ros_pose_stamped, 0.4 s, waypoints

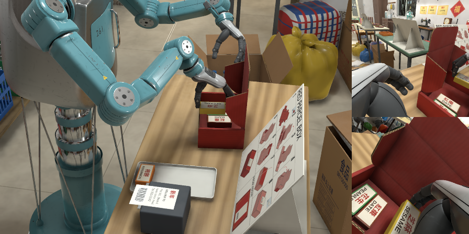R 491 -59 113, 0 0 -100, 99 15 0, 76, tips 14 2 124, 21 93 126, 5 93 125. L 502 180 154, -22 -67 -71, -95 31 0, 68, tips 15 -5 124, 21 -88 125, 4 -88 125. Base. Camera 660 -1488 1020, -16 82 -55, 98 20 0
right_pose: {position: {x: 0.4905, y: -0.0586, z: 0.1130}, orientation: {x: -0.653, y: -0.757, z: 0.000, w: 0.001}}
right_gripper: {position: 0.0755}
right_thumb: {thumb_x: 0.0142, thumb_y: 0.0024, thumb_z: 0.1244}
right_index: {index_x: 0.0210, index_y: 0.0926, index_z: 0.1255}
right_middle: {middle_x: 0.0046, middle_y: 0.0932, middle_z: 0.1252}
left_pose: {position: {x: 0.5023, y: 0.1804, z: 0.1543}, orientation: {x: 0.545, y: -0.746, z: 0.225, w: 0.309}}
left_gripper: {position: 0.0676}
left_thumb: {thumb_x: 0.0153, thumb_y: -0.0054, thumb_z: 0.1241}
left_index: {index_x: 0.0211, index_y: -0.0877, index_z: 0.1252}
left_middle: {middle_x: 0.0037, middle_y: -0.0883, middle_z: 0.1250}
base: {forward: 0.0000, left: 0.0000, turn_left: 0.000}

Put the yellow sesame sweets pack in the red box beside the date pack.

right_pose: {position: {x: 0.5121, y: -0.0461, z: 0.1099}, orientation: {x: -0.651, y: -0.759, z: -0.001, w: 0.000}}
right_gripper: {position: 0.0606}
right_thumb: {thumb_x: 0.0161, thumb_y: 0.0144, thumb_z: 0.1254}
right_index: {index_x: 0.0208, index_y: 0.0848, index_z: 0.1260}
right_middle: {middle_x: 0.0045, middle_y: 0.0895, middle_z: 0.1249}
left_pose: {position: {x: 0.5026, y: 0.1802, z: 0.1545}, orientation: {x: 0.546, y: -0.746, z: 0.224, w: 0.308}}
left_gripper: {position: 0.0680}
left_thumb: {thumb_x: 0.0154, thumb_y: -0.0052, thumb_z: 0.1241}
left_index: {index_x: 0.0211, index_y: -0.0879, index_z: 0.1252}
left_middle: {middle_x: 0.0037, middle_y: -0.0885, middle_z: 0.1250}
base: {forward: -0.0010, left: 0.0005, turn_left: -0.001}
